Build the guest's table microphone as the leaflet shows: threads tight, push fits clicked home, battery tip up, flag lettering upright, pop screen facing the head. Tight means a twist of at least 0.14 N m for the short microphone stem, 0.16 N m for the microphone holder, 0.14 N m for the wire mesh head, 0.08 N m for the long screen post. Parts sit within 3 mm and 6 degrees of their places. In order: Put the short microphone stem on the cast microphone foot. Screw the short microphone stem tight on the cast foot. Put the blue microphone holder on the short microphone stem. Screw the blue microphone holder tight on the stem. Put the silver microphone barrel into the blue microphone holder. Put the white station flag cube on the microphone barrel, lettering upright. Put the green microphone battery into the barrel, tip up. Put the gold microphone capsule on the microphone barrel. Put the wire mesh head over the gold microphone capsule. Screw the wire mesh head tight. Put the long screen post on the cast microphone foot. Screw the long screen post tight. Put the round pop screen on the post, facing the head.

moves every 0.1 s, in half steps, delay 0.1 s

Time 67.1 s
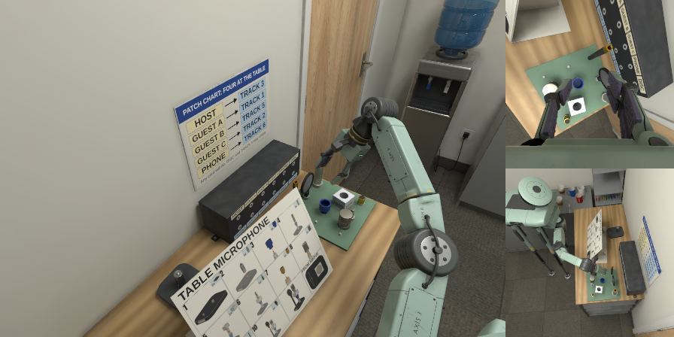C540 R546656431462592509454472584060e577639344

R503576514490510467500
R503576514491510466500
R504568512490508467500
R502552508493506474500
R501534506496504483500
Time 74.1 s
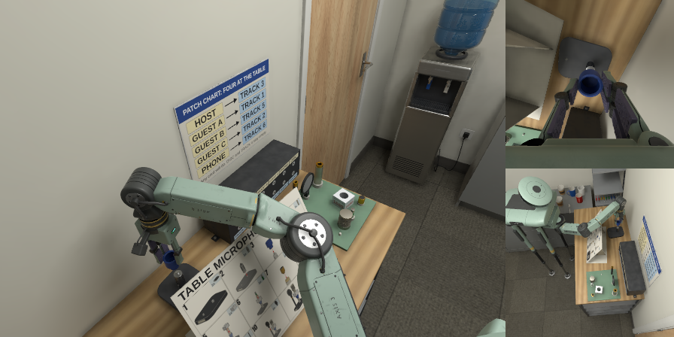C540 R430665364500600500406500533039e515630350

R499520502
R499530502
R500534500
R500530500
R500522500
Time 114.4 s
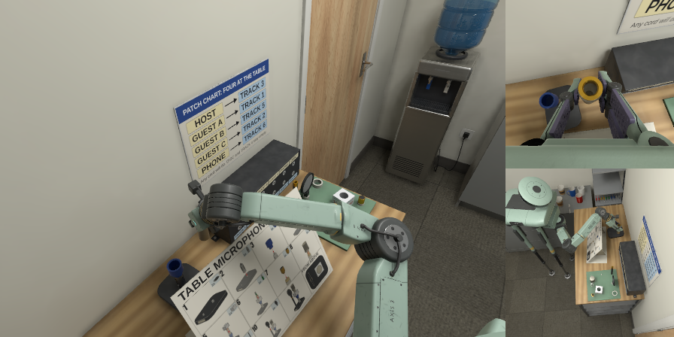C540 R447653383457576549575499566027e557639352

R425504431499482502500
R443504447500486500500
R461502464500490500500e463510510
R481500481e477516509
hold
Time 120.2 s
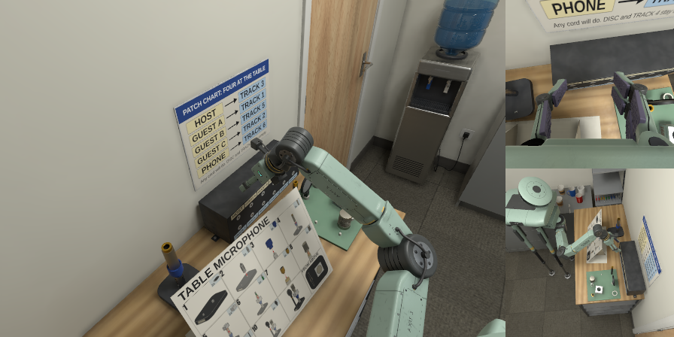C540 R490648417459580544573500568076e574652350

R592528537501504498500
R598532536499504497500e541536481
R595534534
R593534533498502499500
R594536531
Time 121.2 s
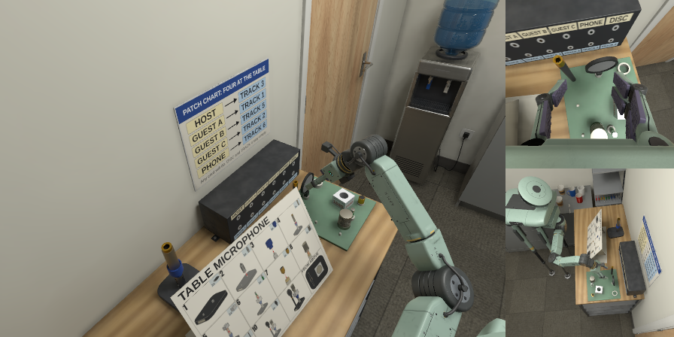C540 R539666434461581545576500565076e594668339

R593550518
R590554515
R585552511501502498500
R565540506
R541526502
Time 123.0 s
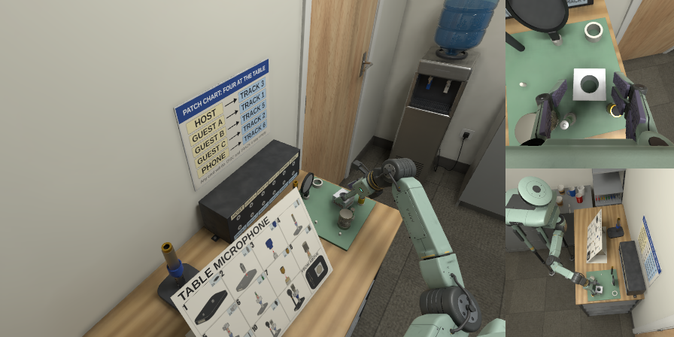C540 R568693442463581545577500564076e600680333

R494526506
R495514504
R499506502
hold
R500500500
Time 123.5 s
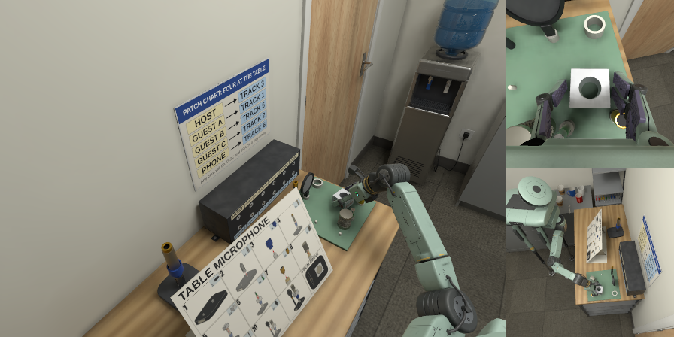C540 R566697443463581545577500564076e599683333

R500498500500498500471
hold
hold
hold
hold
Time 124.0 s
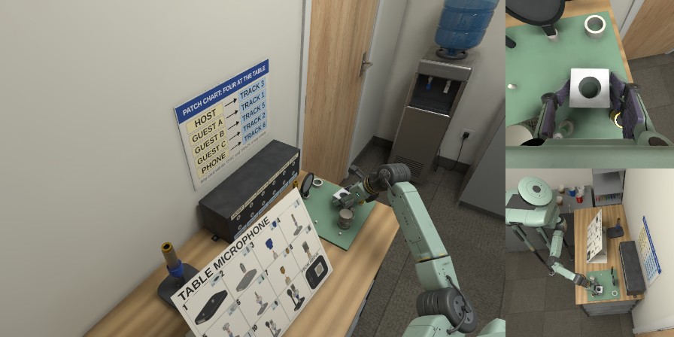C540 R566697443462581544576500565062e599683333

hold
hold
hold
R500498500
R500486500
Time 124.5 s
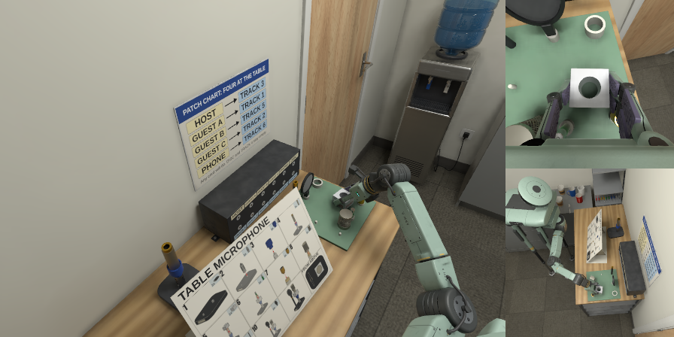C540 R566697443462581544576500565055e599683333

R497474501500500500490e495490508
R488466500
R476462497500498500500
R460442496500496500500
R445424493500496500500
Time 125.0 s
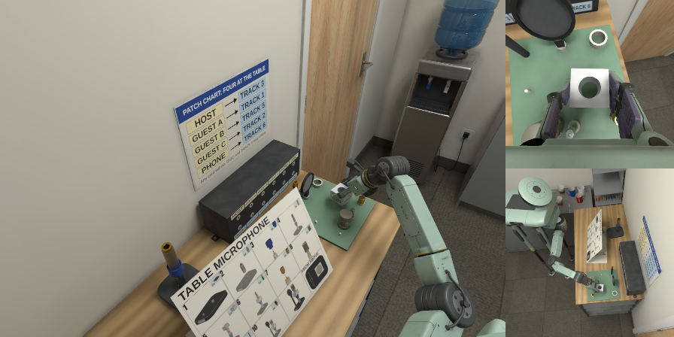C540 R564690443462581544576500565055e598680335

R434416489500494500500
R430418484500494500500
R426420479500494500500
R422422474499494502500
R422432470499494502500
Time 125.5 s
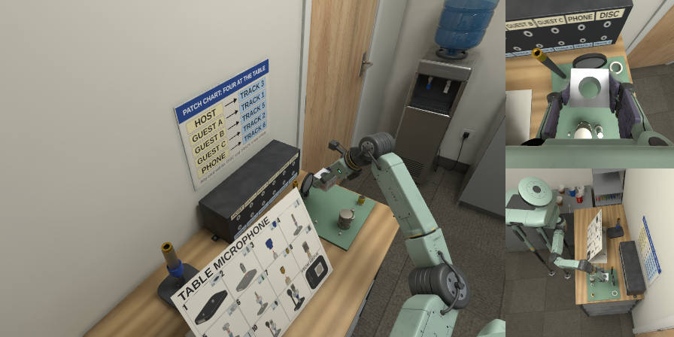C540 R546668439460581542572499569055e593667340

R419434467500494500500
R415438462500494500500
R413444459500494500500
R413452454500494500500e475476513
R412456451500494500500e471478515
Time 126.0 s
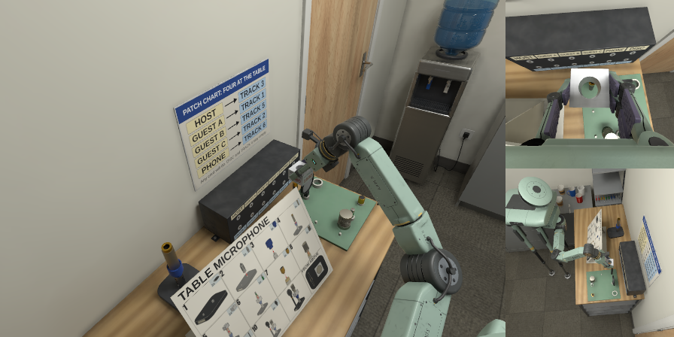C540 R521650428458581540568499573055e586657344

R410462448499494502500
R408468447499494502500
R408472444500494500500
R409478442500494500500
R410484440499494502500
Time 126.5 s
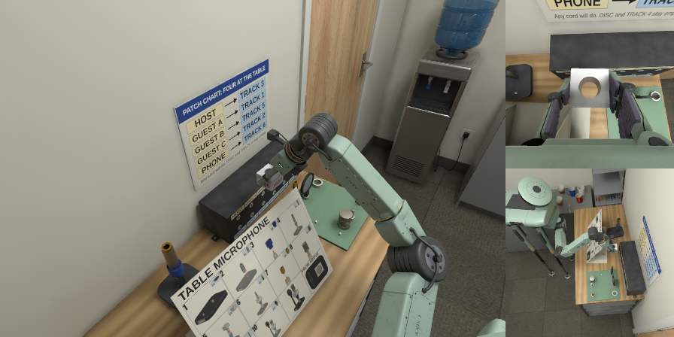C540 R499641415456581538565499576055e578650347

R411486439499494502500
R411490439
R411496439500496500500e457486515
R410500436500494500500
R409502435500494500500
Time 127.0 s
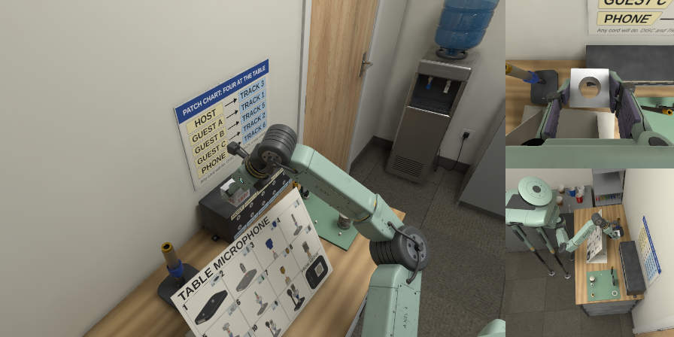C540 R472638396454581536561500579055e568644351

R411504434500494500500
R411506434
R414510438499496502500
R415512436499494502500
R415514436
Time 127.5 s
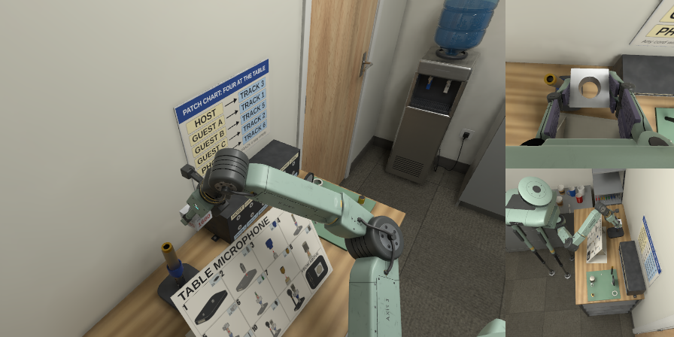C540 R447640378453582533558500582055e554639353

R418514439502496501500e437490505
R437512453500496500500
R460506470
R483502487499498502500
hold
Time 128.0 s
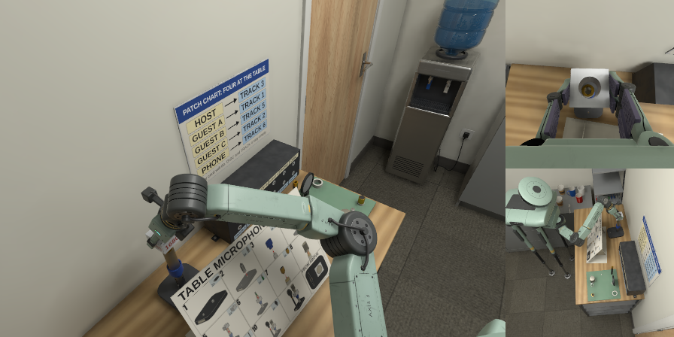C540 R430643365452582532555500583055e539635354

hold
hold
R500500500
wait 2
R500508500
R498518499
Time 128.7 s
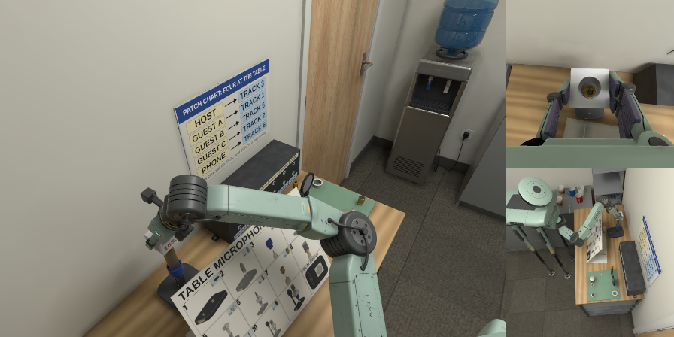C540 R430643365451581532555500584055e539636354

R500526500
R500530500
R500540500
R500552500
R500558500
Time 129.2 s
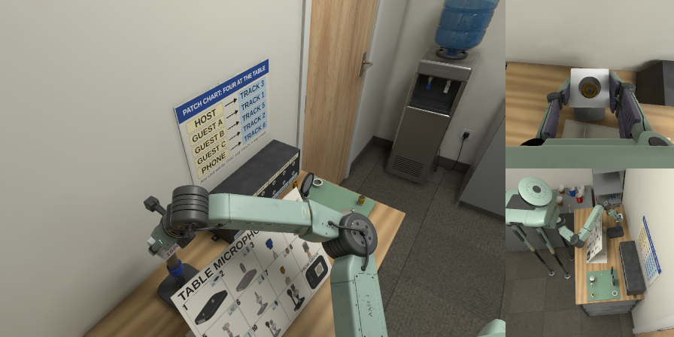C540 R430650365451581532555500584055e541639356

R500558500
R501558498
R501550498
R500536500
R500518500
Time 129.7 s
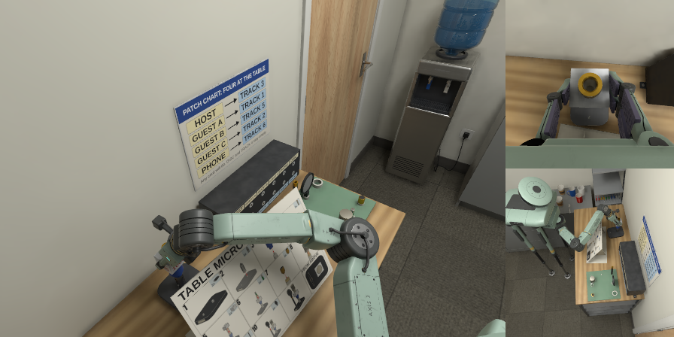C540 R430665365451581532555500584055e544646358

R500506500
hold
hold
R500500500500500500515
hold
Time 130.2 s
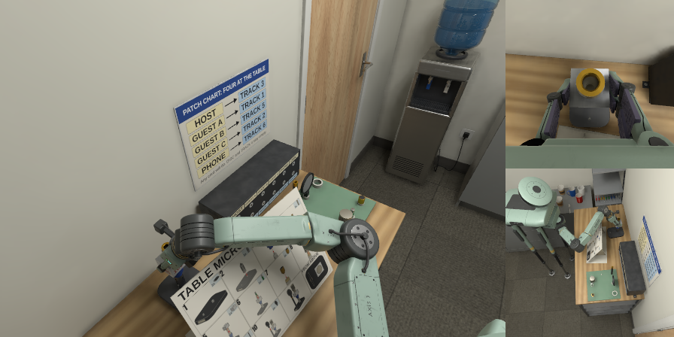C540 R430668365451581532555500584055e544648358

hold
hold
hold
hold
R505486496
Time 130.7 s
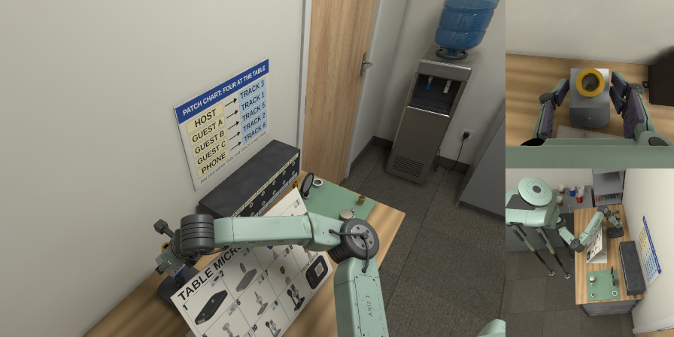C540 R430668365451581532555500584070e545648358

R515458491
R514446497500502500500
R500458514500506500500
R486466541500512500500
R483456565500518500500
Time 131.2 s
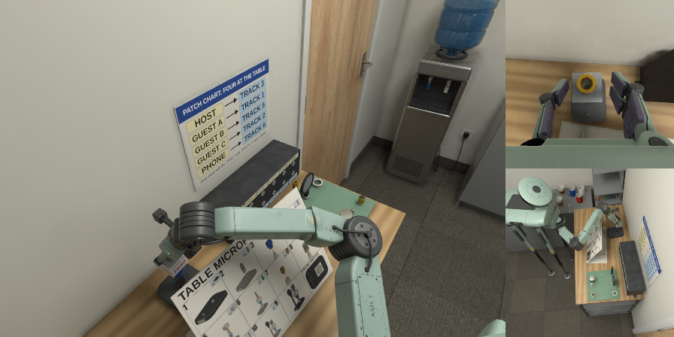C540 R431659366452581533557500582070e545643357

R497444579500522500500
R517444585500524500500
R540448587500526500500
R557454581500526500500e514484492
R572462574500526500500
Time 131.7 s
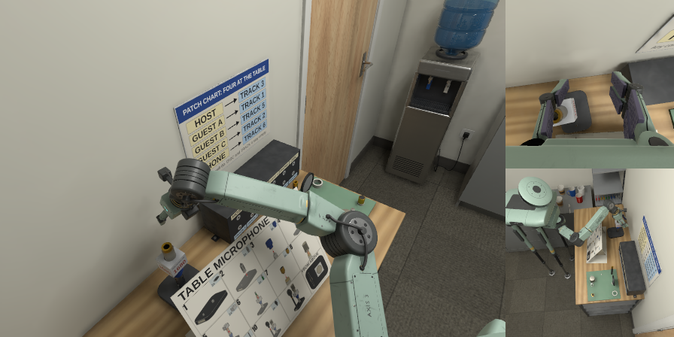C540 R435645388461582542574501568070e540635354

R579470566500524500500
R586478562503524499500
R593482559501526498500
R594488553500526500461
R597492549500526500500
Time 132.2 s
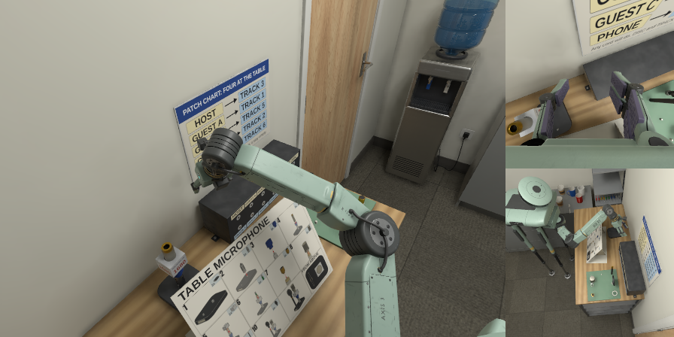C540 R456638404471582549586501551070e549632351

R600496547500526500500
R603498544498526499500
R600504537498524499500
R602508534500524500500e546508487
R607514533500526500500e550514484
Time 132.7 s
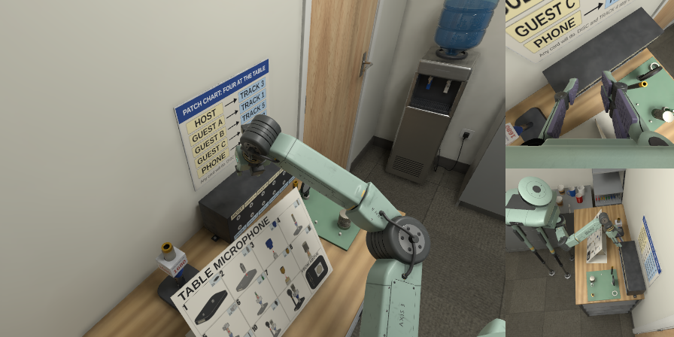C540 R483637417483583554596501529039e563632347

R607518530498526499500e548512483
R602522527499526497500e547512482
R604526523499528497500
R604530519498526499500
R604534516500526500500
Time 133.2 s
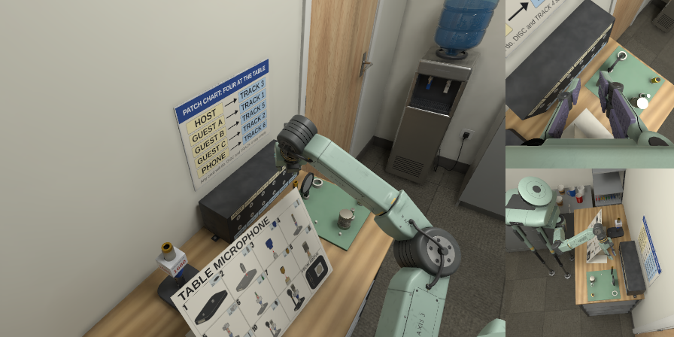C540 R515643425499583556600501502031e577636343

R601540512500526500500
R596546509498526499500
R597552505498526499500
R595556499498526499500
R590562496498528499500
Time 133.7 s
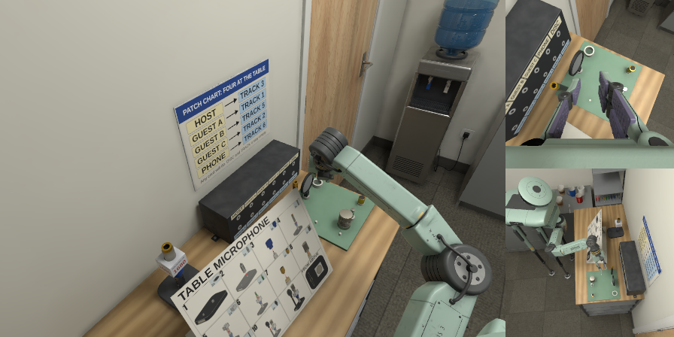C540 R543656428512583554597501477031e590642336

R584566491500528500500
R578574486498526499500
R571574481498524499500
R558568483498522499500
R539552487499518502500
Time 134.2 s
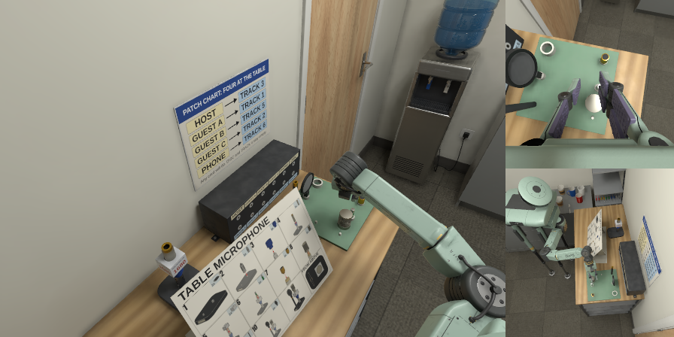C540 R564675424525584549589500454031e601650328

R521530492500510500500
hold
R501500498
hold
hold
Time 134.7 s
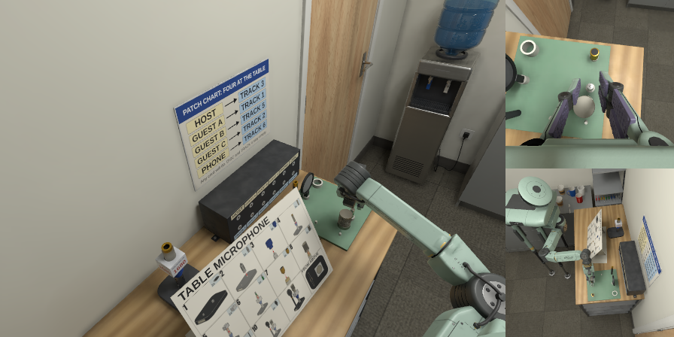C540 R568680423528584547586500449031e604654325

hold
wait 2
R502506501496498502500
R503514502492494505500
R507526504490492505500
R506536506490492505500
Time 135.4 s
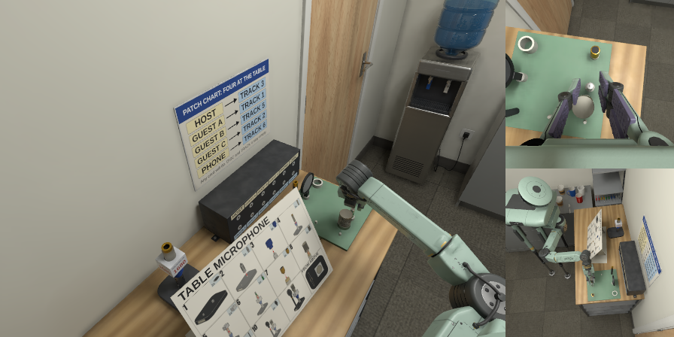C540 R569682423526585545587500451031e604655326

R506540509492494505500
R505538508
R504528505
R502516504
hold
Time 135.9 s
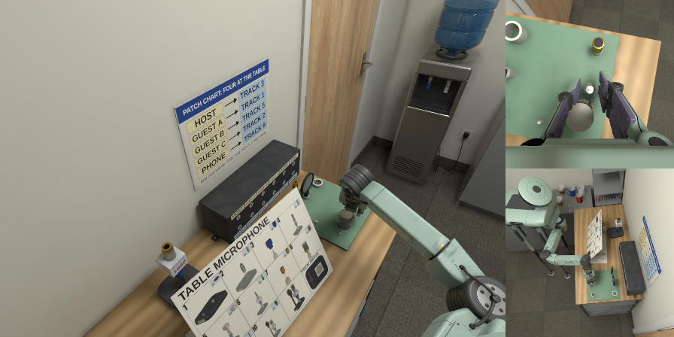C540 R570691425521588542589500454031e605660326

hold
R500500500500500500478
hold
hold
hold
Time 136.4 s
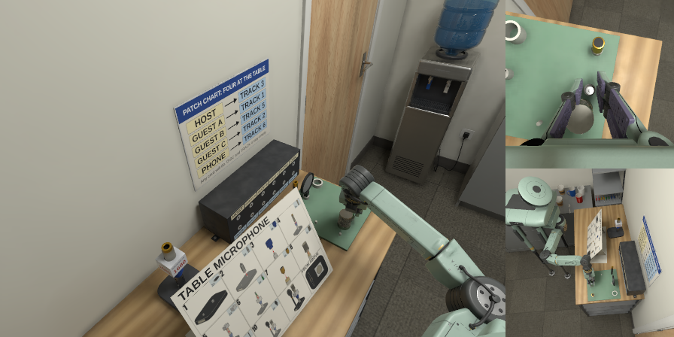C540 R570692425521588542589500454020e605660327

hold
hold
R500494500
R500470500500500500496
R498446499500498500504
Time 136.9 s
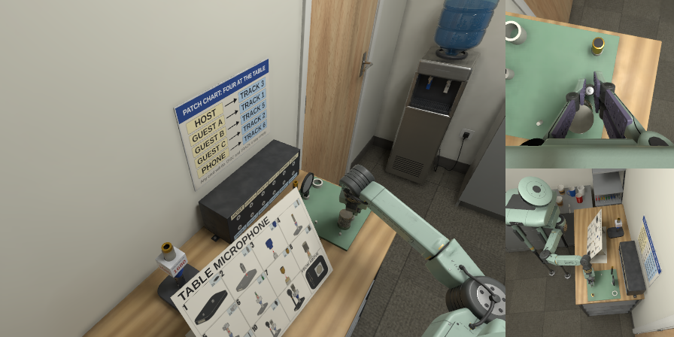C540 R570691425521588541589500454013e605660327

R489446502500496500500e487478509
R477458509500492500500e483484515
R459448516500488500500e473474523
R443432518501482498500e466464528
R429424514501480498500e459462531
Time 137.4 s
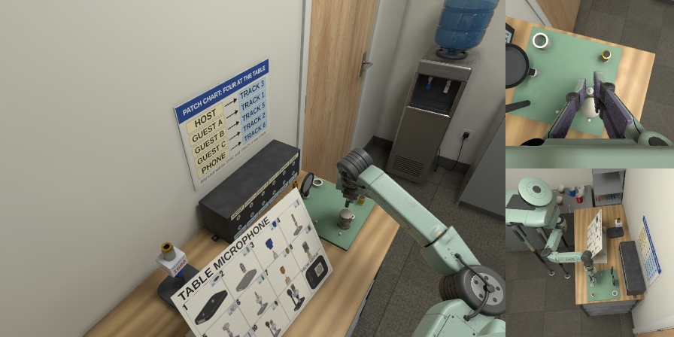C540 R565678427519589542592500460013e601653330

R423426510500478500500
R419432505502478501500
R416438499502480501500
R411442491500480500500
R409446487500478500500
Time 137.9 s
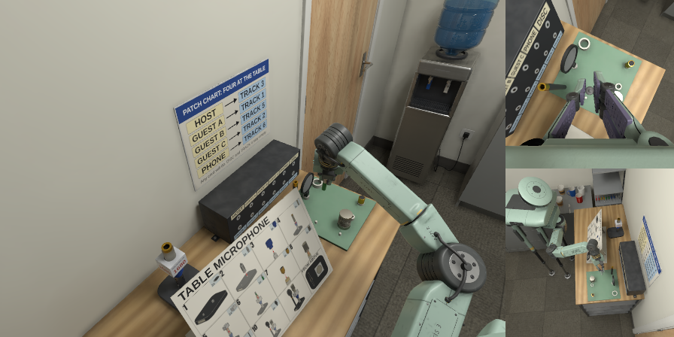C540 R544658429510588546598500479012e589643337

R406452480500478500500
R406456476500478500500
R405464470500478500500
R404466465500478500500
R404472461500478500500
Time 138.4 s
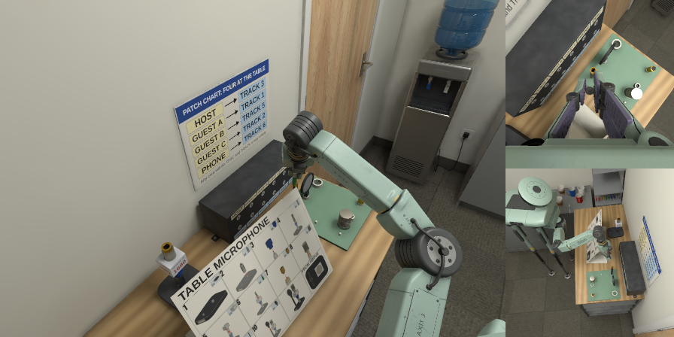C540 R518645423501588547600500499012e577635342

R404476458499478502500
R407480455499480502500
R407482453500478500500e460492515
R407486448502478501500
R404490446500478500500
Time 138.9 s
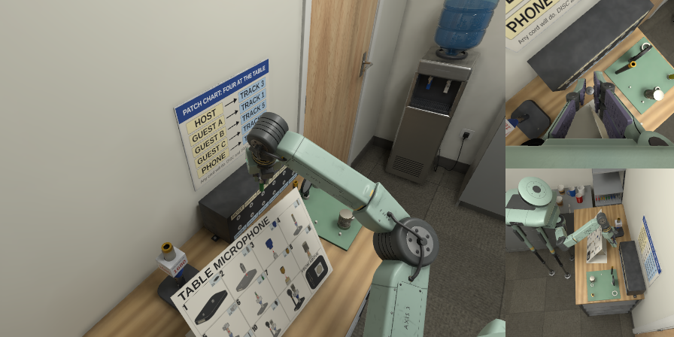C540 R489638409490588546598499522012e566631345

R407490445500478500500
R409492442499476502500
R413494443499478502500
R413498440499478502500
R410500436500478500500
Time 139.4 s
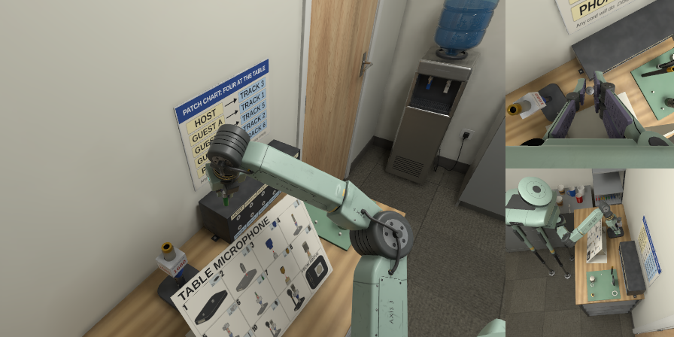C540 R464636394481588543591500542012e554628348

R413500435500478500500e447498509
R414502434500476500500
R416504435499476502500
R420504435499478502500
R423504435500480500500
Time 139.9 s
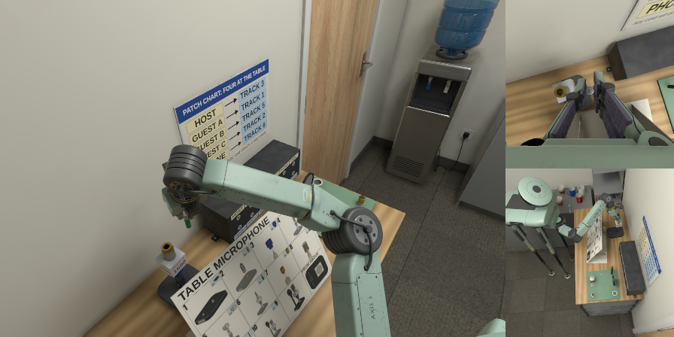C540 R443637377473588538581500558012e539626350

R441504451500484500500
R462502466499488502500
R482500484
hold
hold
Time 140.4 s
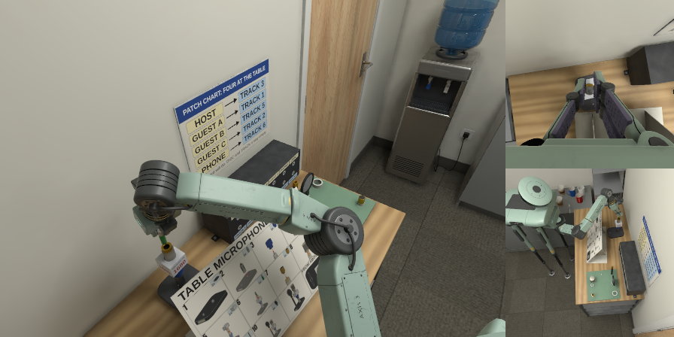C540 R429638365468588534573500568012e529625349

hold
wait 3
R500508500
R500516500
R500522500
R500524500
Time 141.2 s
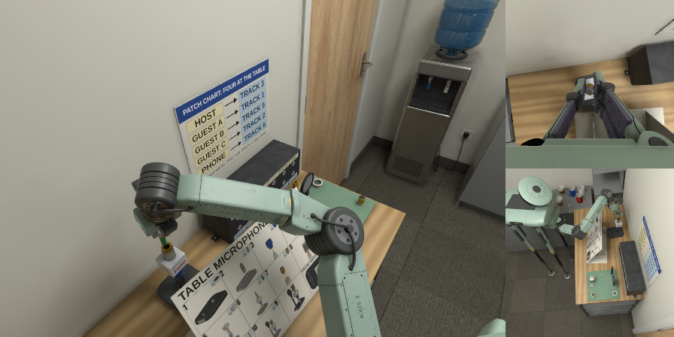C540 R429639365468588534573500568012e530626349

R500524500
R500524500
R500524500
R500522500
R500516500
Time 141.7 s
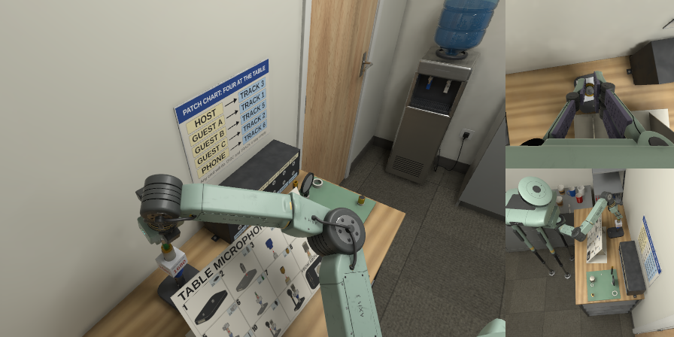C540 R429646366468588534573500568012e531629351

R500510500
hold
hold
hold
R498500499501500498513
hold
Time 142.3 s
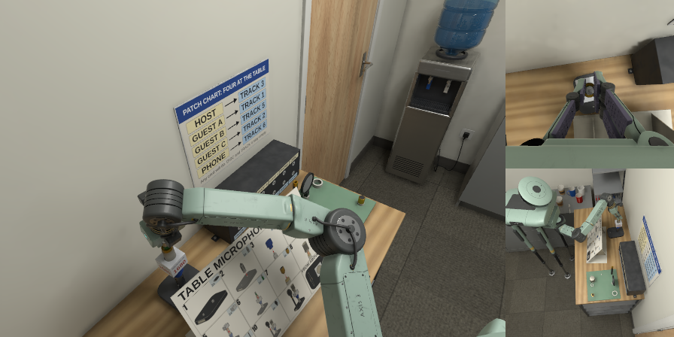C540 R429649366468588534573500568012e532630352

R500500500
hold
hold
hold
R502488497e497502501
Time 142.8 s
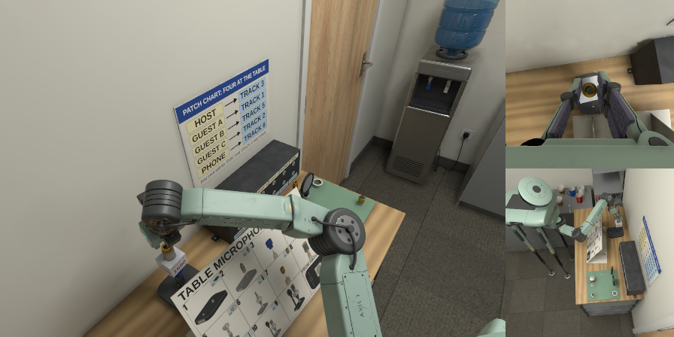C540 R429649366469588535573499568026e532630352

R508468491
R515462498502502501500
R524472515503506502500
R537480538504514500500
R556478557508522503500
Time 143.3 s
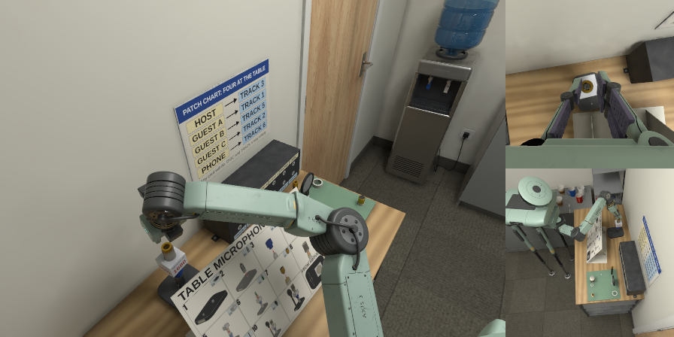C540 R433642366469588536574499567026e533628350

R571472567510526504500e540512504
R579472569511528502500e541518507
R580478568511526502500e547504497
R585478564511526502500e556498490
R591480562511526502500
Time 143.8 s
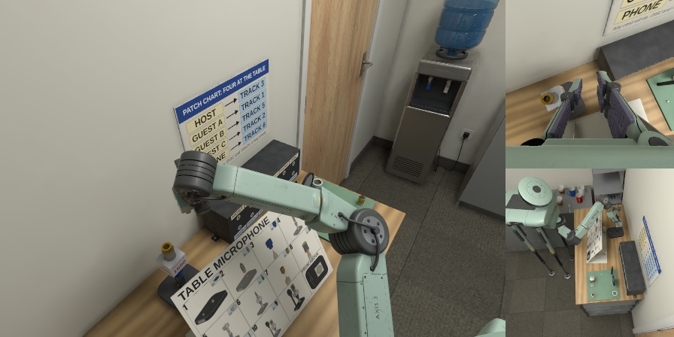C540 R451636384476583550588496548026e545629350

R588486559510524504500
R591490558508522503500
R593492555509520501500
R599496553509522501500
R596502547508520503500
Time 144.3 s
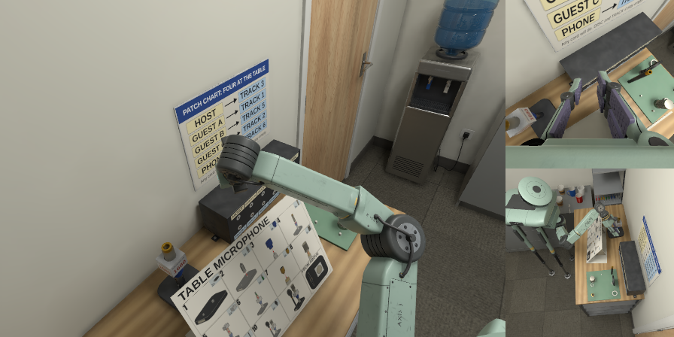C540 R477632400486578561596496527026e562630347

R599506546506520502514
R597508545506518502500e552524486
R599514542506516502500
R600520540507516500500
R601524538506516502500
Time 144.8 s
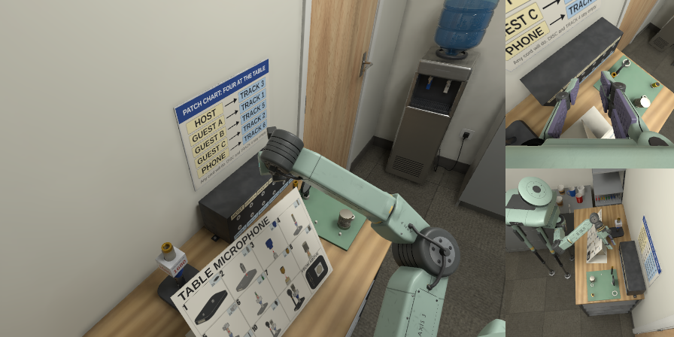C540 R504633413496574567599497510039e578636342

R600528537506514502500
R597534533504514500500
R596538532504512500500
R597542531504512500500
R593546528504510500500
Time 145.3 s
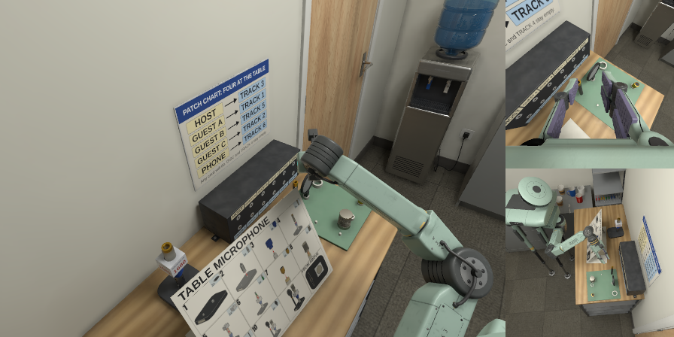C540 R531642423504570571600498496040e593645335

R590552526504508500500
R590558526503508502500
R587560524502508501500
R585566523502508501500
R578568523503506499500
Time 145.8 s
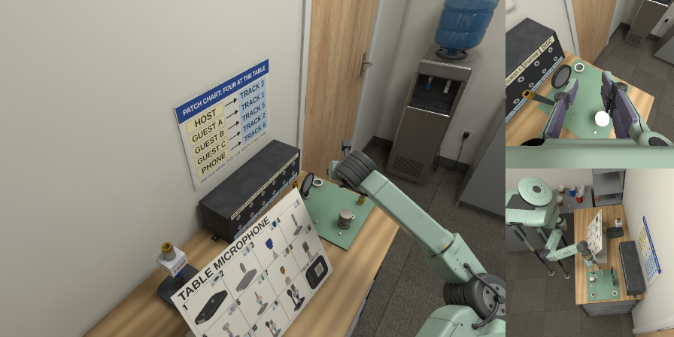C540 R556657430509568573599499488040e604657327

R576574522503504499500
R573574520502502501500
R569578518502502501500
R556568517
R540550511500502500500
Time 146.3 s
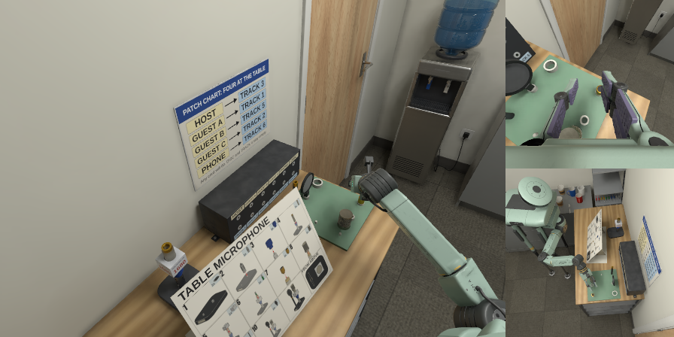C540 R575675436511567573599500485040e611672320

R523528505
R509512501
hold
hold
hold
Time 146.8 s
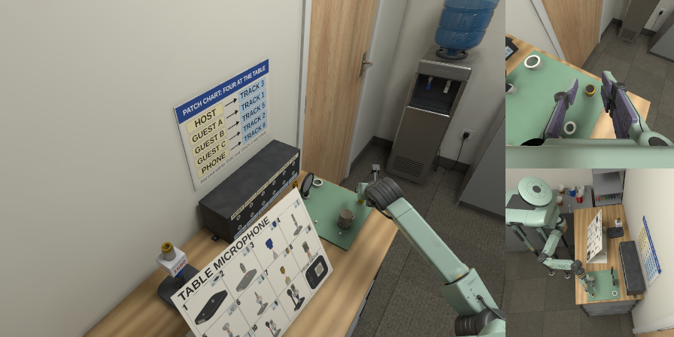C540 R582684438512567573599500484040e612677318

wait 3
R502514504
R505528508
R504542512
R501548513
R501538510
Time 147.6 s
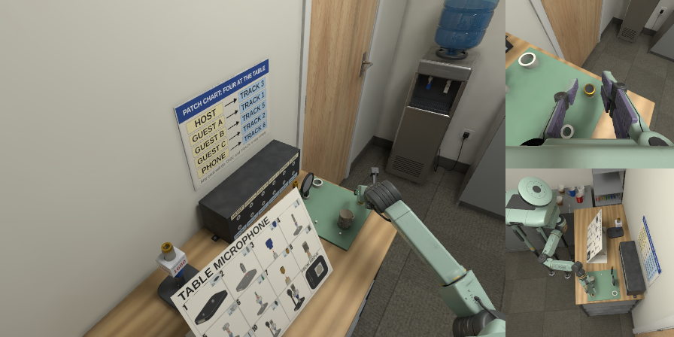C540 R583690440512567573599500484040e612679318

R501522506
R500508500
R500502500
hold
R500500500500500500475
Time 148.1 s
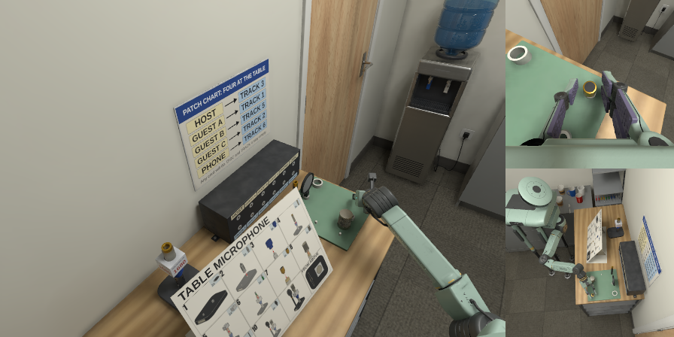C540 R583695441512567573599500484040e611683318

hold
R500500500
hold
hold
hold
